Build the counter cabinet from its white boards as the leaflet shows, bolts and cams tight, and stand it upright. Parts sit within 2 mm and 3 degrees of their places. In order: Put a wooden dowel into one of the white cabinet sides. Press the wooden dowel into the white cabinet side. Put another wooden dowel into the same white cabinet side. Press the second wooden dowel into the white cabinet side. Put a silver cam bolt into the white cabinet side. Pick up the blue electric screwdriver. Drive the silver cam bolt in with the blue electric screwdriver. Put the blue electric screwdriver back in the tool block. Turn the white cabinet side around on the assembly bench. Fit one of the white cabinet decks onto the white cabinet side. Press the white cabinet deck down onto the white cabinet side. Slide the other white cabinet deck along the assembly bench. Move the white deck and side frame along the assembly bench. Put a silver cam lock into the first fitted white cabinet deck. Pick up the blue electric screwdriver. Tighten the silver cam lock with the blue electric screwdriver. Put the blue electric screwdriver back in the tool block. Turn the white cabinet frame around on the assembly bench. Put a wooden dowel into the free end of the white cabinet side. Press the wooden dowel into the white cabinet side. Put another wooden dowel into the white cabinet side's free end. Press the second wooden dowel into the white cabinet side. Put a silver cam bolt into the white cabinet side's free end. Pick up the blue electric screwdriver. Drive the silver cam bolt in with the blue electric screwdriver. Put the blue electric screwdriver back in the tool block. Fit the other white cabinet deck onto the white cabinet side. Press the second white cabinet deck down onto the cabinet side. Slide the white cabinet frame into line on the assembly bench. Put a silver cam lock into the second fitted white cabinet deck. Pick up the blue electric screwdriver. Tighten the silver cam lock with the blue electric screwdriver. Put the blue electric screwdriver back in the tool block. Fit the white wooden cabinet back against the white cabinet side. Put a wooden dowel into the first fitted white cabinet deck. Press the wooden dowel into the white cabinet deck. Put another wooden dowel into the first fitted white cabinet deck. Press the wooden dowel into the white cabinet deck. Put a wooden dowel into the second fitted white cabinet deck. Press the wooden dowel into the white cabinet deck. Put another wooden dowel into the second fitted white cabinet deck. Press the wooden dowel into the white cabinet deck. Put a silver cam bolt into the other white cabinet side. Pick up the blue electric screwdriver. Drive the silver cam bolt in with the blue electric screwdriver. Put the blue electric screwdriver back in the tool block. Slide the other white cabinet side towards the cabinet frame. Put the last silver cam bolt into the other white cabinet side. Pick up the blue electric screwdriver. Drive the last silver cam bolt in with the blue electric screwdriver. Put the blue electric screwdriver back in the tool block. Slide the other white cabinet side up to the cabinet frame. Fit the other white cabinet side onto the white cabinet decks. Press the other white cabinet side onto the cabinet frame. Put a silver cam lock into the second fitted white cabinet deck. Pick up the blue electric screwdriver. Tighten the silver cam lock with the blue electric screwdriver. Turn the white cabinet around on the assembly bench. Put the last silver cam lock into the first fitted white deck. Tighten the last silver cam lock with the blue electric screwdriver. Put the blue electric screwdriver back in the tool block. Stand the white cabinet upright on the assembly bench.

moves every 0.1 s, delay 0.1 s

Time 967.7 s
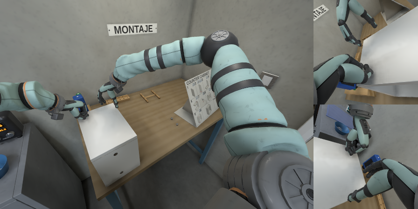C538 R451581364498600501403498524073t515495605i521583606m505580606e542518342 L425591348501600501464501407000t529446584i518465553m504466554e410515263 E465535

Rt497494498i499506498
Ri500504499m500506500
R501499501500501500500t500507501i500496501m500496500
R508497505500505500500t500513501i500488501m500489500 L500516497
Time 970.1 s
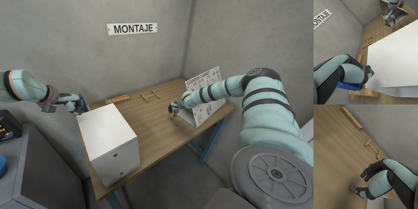C538 R531631402498600503456496590025t513520604i520558606m505558605e580540338 L426581345501600501464502407000t529447588i518465553m504466554e411508257 E465535

Lt500498498
R500498498 L500498497
hold
L500499498
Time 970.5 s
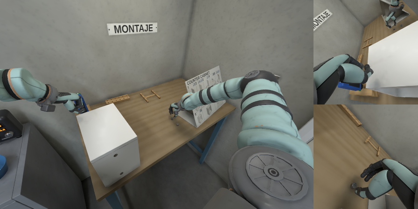C538 R532632403498600503456496590025t513520604i520558606m505558605e580541338 L426581345501600501464502407000t529446586i518465553m504466554e411507257 E465535

hold
R499498498
R499497496
R500496496
R500497497
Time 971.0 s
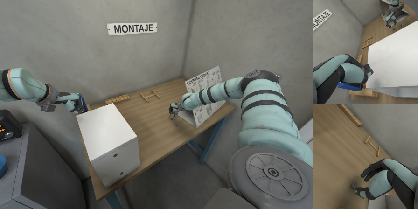C538 R531631402498600503456496590025t513520604i520558606m505558605e581541337 L426581345501600501464502407000t529446586i518465553m504466554e411507256 E465535

hold
hold
R500500498
R499507500
R498514501
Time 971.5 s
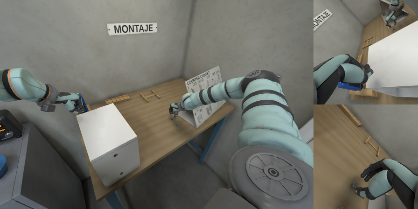C538 R531632402498600503456496590025t513520604i520558606m505558605e580542338 L426581345501600501464502407000t529446586i518465553m504466554e411507257 E465535

R498515501
R499512500
R500508499
R499504498
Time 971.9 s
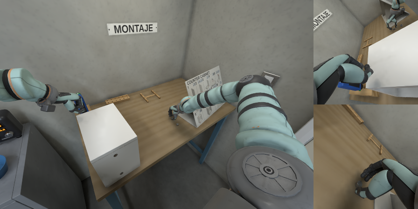C538 R531639403498600503456497590025t513520604i520558606m505558605e579547339 L426581345501600501464502407000t529446586i518465553m504466554e411507256 E465535

R500501498
hold
hold
hold
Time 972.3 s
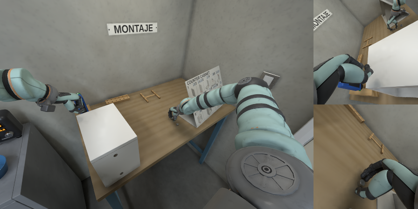C538 R531640403498600503456496590025t513520604i520558606m505558605e578547339 L426581345501600501464502407000t529446586i518465553m504466554e411507257 E465535

Rt500505500i500494500m500495500
R499497499
Ri500494500m500495500
Rt500504500i500494500m500495500
R500498498t500504500i500494500m500495500
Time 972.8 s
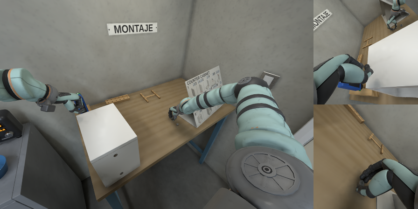C538 R531640403498600503456496590014t513525604i520552606m505553605e578547339 L426581345501600501464502407000t529446586i518465553m504466554e411507257 E465535

Ri500494500m500495500
Rt500504500i500493500m500495500
Rt500499500i500499499m500494500
Rt500504499i499497498m500499499
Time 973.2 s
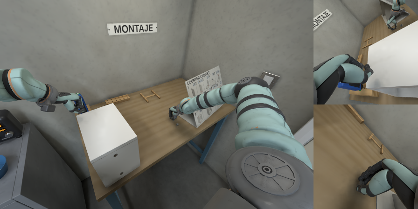C538 R531639403498600503456496590008t513526605i521547607m505548606e578547339 L426581345501600501464502407000t529446586i518465553m504466554e411507257 E465535

Rt501507498i499497498m500498498
Rt501507498m500500498
Ri499498499
Rt500504499
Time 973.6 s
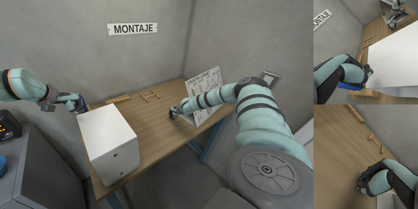C538 R531640403498600503456496590008t513528604i520547606m505549605e578547339 L426581345501600501464502407000t529446586i518465553m504466554e411507257 E465535

R500494498
R500490498
R500486498
R499485498
